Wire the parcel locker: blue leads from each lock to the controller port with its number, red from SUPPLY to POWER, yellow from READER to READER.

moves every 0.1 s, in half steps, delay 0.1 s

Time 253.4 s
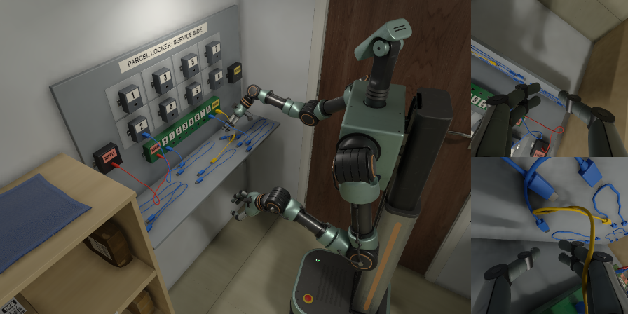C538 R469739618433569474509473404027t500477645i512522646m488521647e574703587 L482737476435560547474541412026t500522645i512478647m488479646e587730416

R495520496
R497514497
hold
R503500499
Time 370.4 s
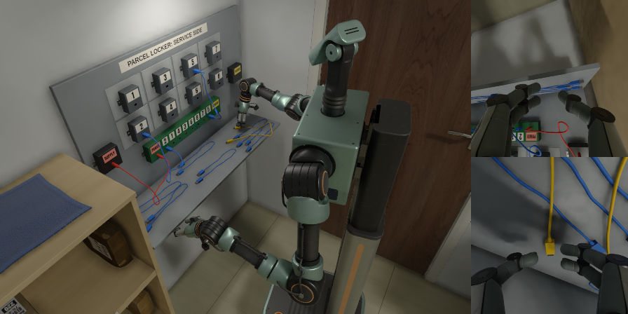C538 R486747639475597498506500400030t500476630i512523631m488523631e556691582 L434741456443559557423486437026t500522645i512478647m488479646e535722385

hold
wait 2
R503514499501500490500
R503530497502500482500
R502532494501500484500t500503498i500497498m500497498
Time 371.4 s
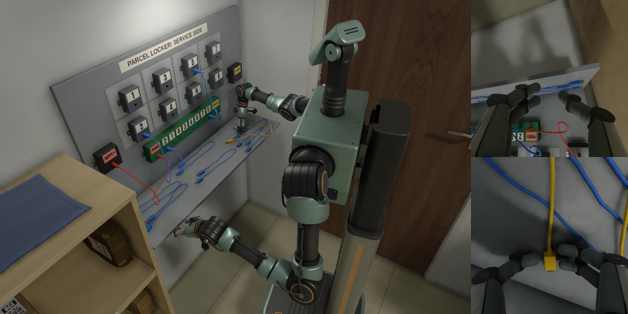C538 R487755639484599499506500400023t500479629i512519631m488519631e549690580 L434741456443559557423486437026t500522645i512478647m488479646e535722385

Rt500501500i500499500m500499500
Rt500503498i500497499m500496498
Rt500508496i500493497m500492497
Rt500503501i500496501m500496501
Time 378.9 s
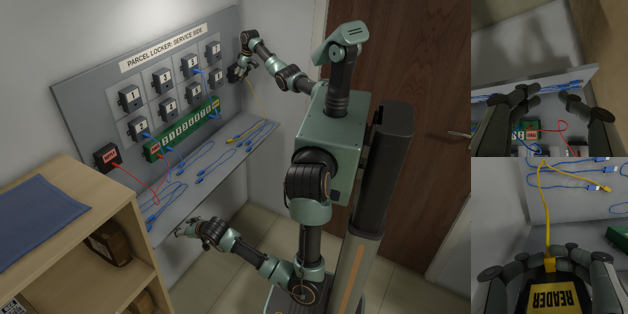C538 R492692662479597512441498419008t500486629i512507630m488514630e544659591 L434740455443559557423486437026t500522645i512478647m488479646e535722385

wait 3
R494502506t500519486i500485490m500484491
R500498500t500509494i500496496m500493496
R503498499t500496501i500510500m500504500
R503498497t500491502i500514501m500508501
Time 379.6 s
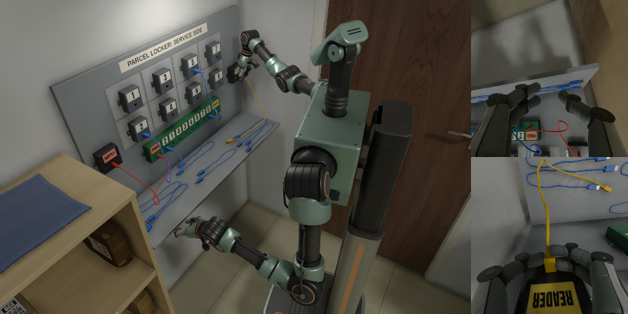C538 R493692662479597513441498419008t500486629i512507630m488514630e545661591 L434741456443559557423486437026t500522645i512478647m488479646e535722385

Rt500490502i500515501m500508501
R506496496t500492500i500512501
R509490492t500497499i500504500m500502500
R516484490t500500499
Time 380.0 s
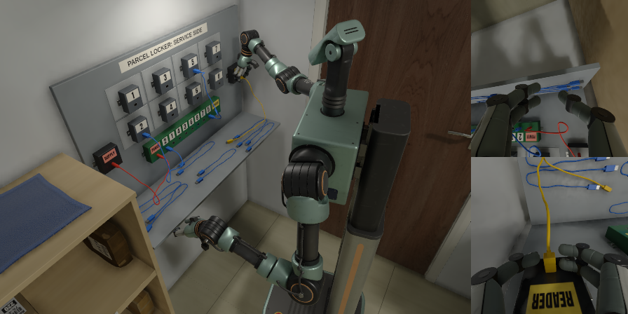C538 R492692662479597512442498419028t500477630i512522630m488521631e546662592 L433741456443559557423486437026t500522645i512478647m488479646e535722385

R530476485499502502500i500498500
R549472478
R571480464
R586492450496496499500
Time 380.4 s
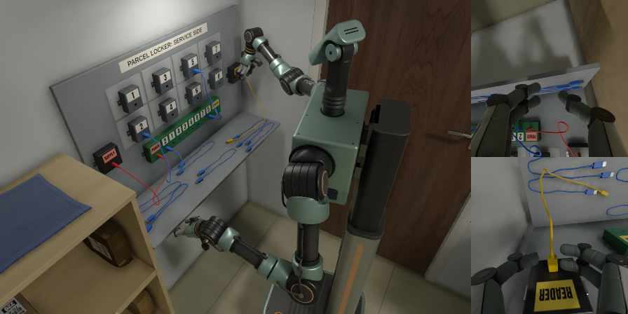C538 R498688659479597512441497420028t500477629i512522630m488522630e553665593 L434741456443559557423486437026t500522645i512478647m488479646e535722385

R584512435492490493500
R575526425489482488500
R561540417487478483500
R549548413483474482500
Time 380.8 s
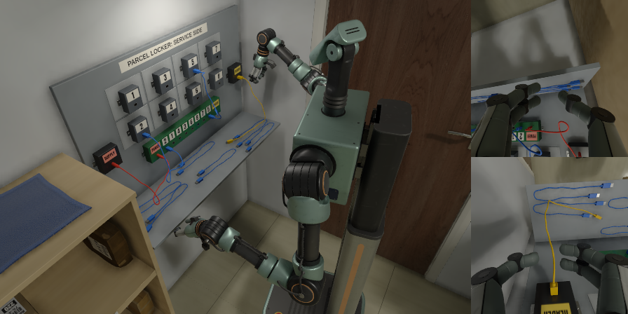C538 R514690647482598508446497416028t500477629i512522630m488522630e578669596 L434741456443559557423486437026t500522645i512478647m488479646e535722385

R539556414483474482500
R532564416482472484500
R524570420483472486500
R518574426484474491500
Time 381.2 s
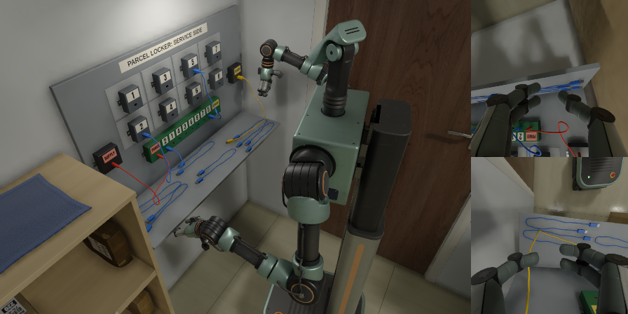C538 R523702630495600495461493408028t500477629i512522630m488522630e593664596 L434741456443559557423486437026t500522645i512478647m488479646e535722385

R511582428485474495500
R503586432487476500500
R496590436490476505500
R492590441493476508500
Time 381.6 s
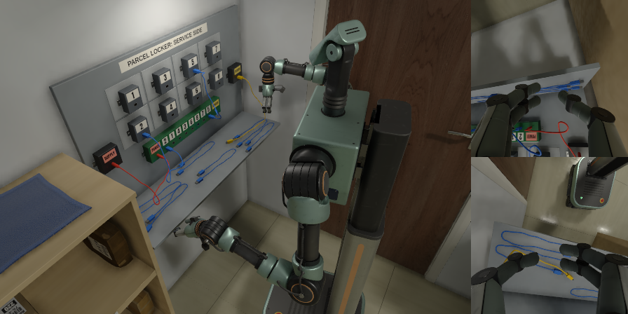C538 R525719616501599485478485404028t500477629i512522630m488522630e598665594 L434741456443559557423486437026t500522645i512478647m488479646e535722385

R491570455495482509500
R494550467498488508500
R497526482499494504500
hold
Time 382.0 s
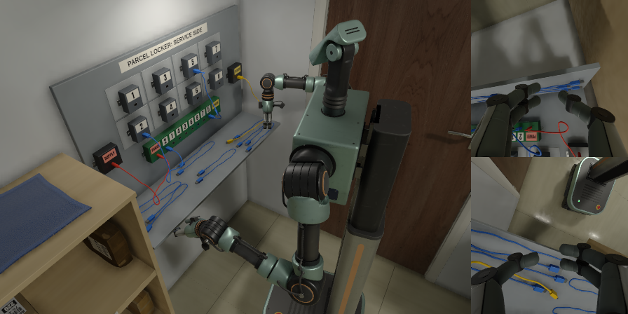C538 R523734606498598481492481402028t500477629i512522630m488522630e600674591 L434741456443559557423486437026t500522645i512478647m488479646e535722385

R501498498
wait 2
Rt500494506i500506506m500506506
Rt500479515i500522515m500522515
Rt500465517i500541517m500540517
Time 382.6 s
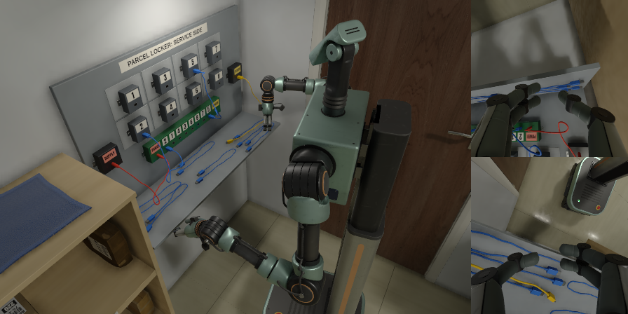C538 R523736605498598481493481402029t500476630i512522632m488523631e600675590 L434741456443559557423486437026t500522645i512478647m488479646e535722385

Rt500458511i500545510m500545510
hold
Rt500480498i500517498m500517498
Rt500491498i500506499
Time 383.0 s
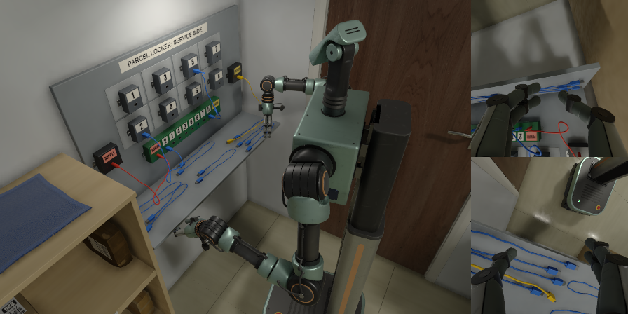C538 R523735605498598481493481402117t500434647i512568648m488568648e600675590 L434741456443559557423486437026t500522645i512478647m488479646e535722385

hold
hold
B497501500
B495503500
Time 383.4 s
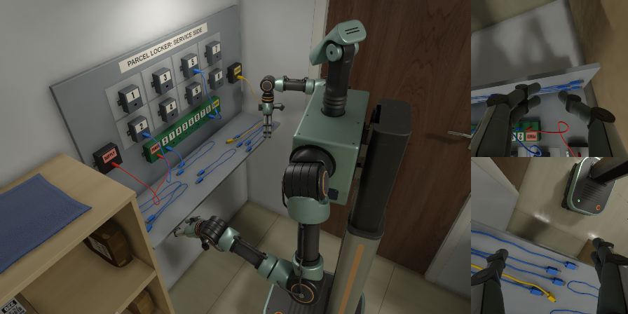C538 R523735605498598481493481402126t500425645i512574647m488574647e600675590 L434741456443559557423486437026t500522645i512478647m488479646e535722385

B495503500
hold
hold
hold
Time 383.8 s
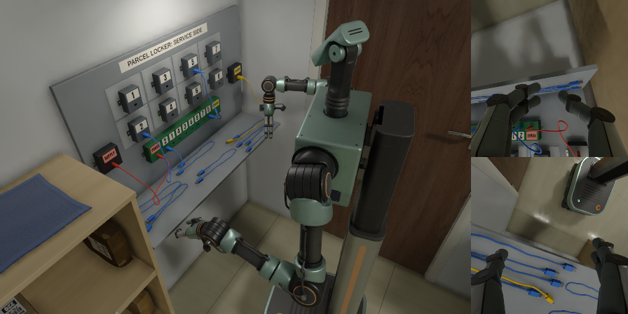C538 R524735603498598481493481402126t500425645i512574647m488574646e601675589 L435741454443559557423486437026t500522645i512478647m488479646e536722383

hold
hold
hold
hold
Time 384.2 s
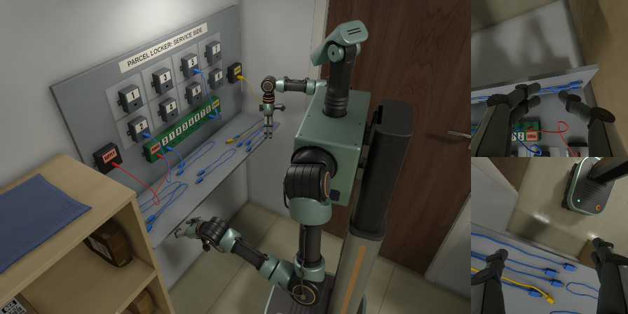C538 R524736604498598481493480402126t500425645i512574647m488574646e601675589 L435741455443559557423486437026t500522645i512478647m488479646e536722383

hold
hold
R498500499497500503500t500507500i500494500m500494500
R498502499493498508500t500513500i500488500m500488500
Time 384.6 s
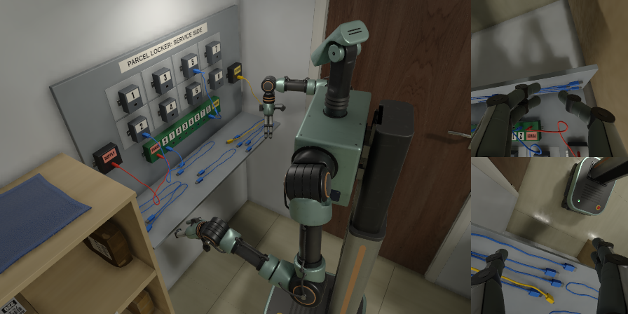C538 R524735604498598481493481402126t500425645i512574647m488574646e601675589 L435741455443559557423486437026t500522645i512478647m488479646e536722383

R496502501491498514500t500512500m500488500
R494504500490498518500t500510500i500490500m500489500
R489506501490498518500t500507500i500490500m500489500
R487506500491498520500t500505500i500489500m500489500
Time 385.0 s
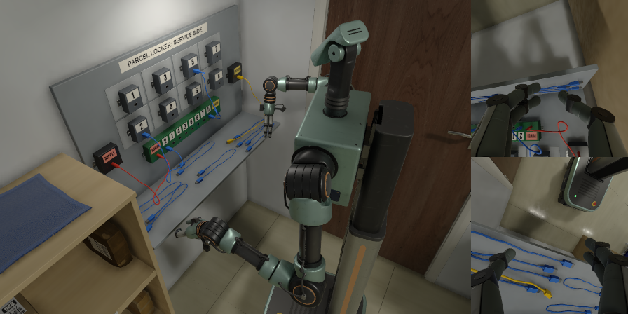C538 R523736604490596475496474403106t500438646i512562647m488561647e602671590 L435741455443559557423486437026t500522645i512478647m488479646e536722383

R485508499493500521500t500505500i500490500m500489500
R485508499495500522500t500506500i500490500m500489500
R484508499497500522500t500507500i500489500m500488500
R482510498497500522500t500508500i500489500m500488500
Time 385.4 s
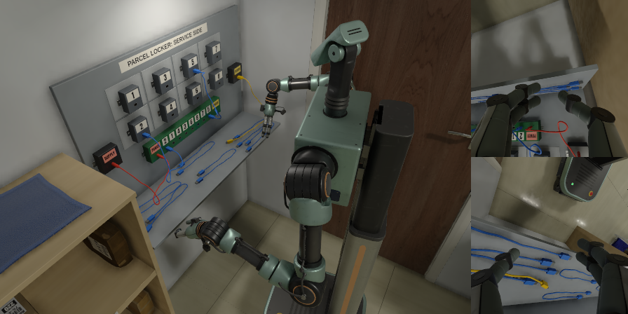C538 R519738604476592470500469405087t500445646i512550647m488548647e604668591 L435741455443559557423486437026t500522645i512478647m488479646e536722383

R482510498500502521500t500508500i500489500m500488500
R480512498501502521500t500508500i500488500m500488500
R479510500503502522500t500508500i500488500m500488500
R477512499504504520500t500508500i500488500m500488500
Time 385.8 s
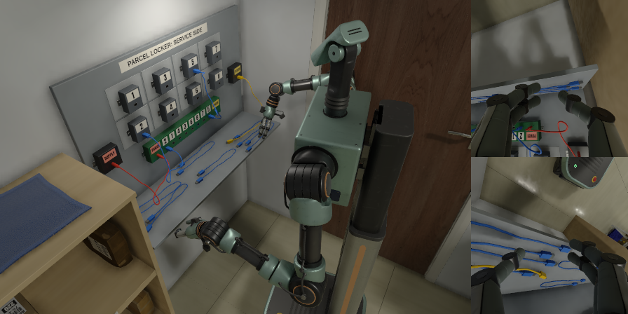C538 R515741605462588470504469405065t500454646i512537647m488535647e606666591 L435741455443559557423486437026t500522645i512478647m488479646e536722383

R477510501504504520500t500511500i500488500m500494500
R474510502504504520500t500512500i500494500m500494500
R469506505506504521500t500512500i500495500
R464502507506506521500t500512500
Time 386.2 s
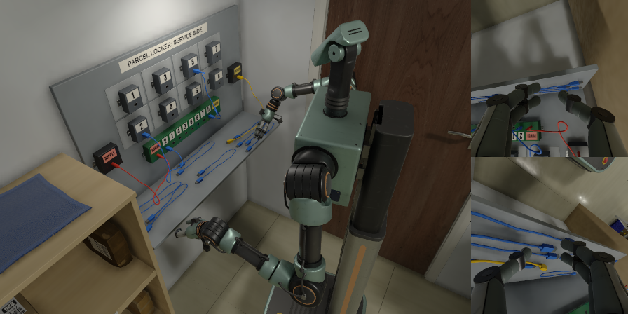C538 R510743605450582473506472404042t500465646i512524647m488525647e607669589 L435741455443559557423486437026t500522645i512478647m488479646e536722383

R456494511506506519500t500509498i500491498m500492498
R449490515505504516500t500503500i500499500m500499500
R444486516502504513500t500502500
R443486513499502510500
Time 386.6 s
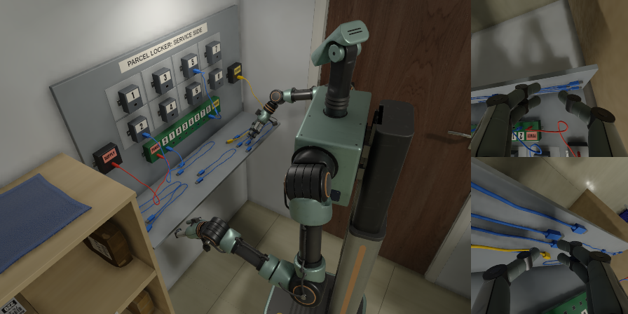C538 R500743608438575478506477403025t500477645i512519646m488519646e605680586 L435741455443559557423486437026t500522645i512478647m488479646e536722383

R445486507499502508500
R446488504498502508500
R454492498497500503500
R458494495497498503500
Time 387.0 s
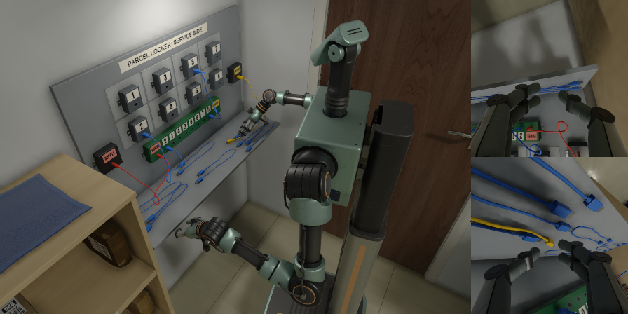C538 R489741610433571478507476403027t500477646i512521647m488521647e595691582 L435741455443559557423486437026t500522645i512478647m488479646e536722383

R466498493
R473502493497500501500
R479504493
R482506492
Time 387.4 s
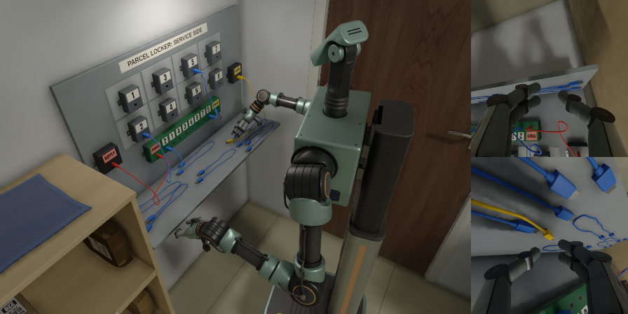C538 R481741610433570476508474404027t500477646i512521647m488521647e586697579 L435741455443559557423486437026t500522645i512478647m488479646e536722383

R487508494500498500500
R491508495
R495504496
R496502494
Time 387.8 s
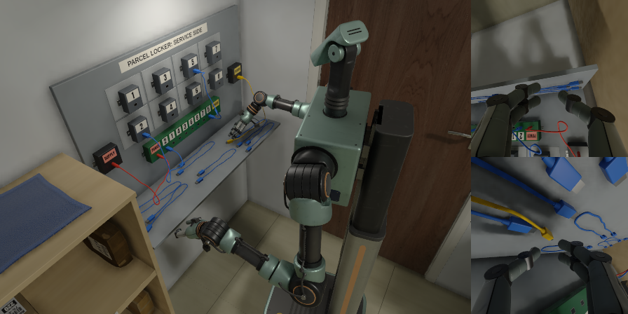C538 R478743609433569475509473404027t500477646i512521647m488521647e582699578 L435741455443559557423486437026t500522645i512478647m488479646e536722383

hold
R501498498
hold
hold
hold
